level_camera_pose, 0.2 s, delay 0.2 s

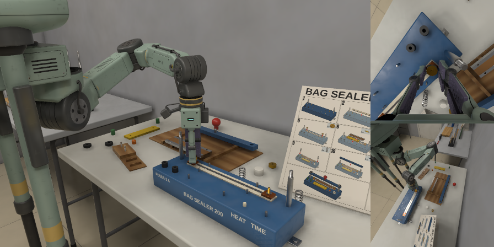R 7 371 779, 0 100 0, 8 0 100, 29. Base. Camera 462, -1 33 94, 100 4 0
R502593445500600500508500600029 B500500500

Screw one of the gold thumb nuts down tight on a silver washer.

R502593445500600500508500600013
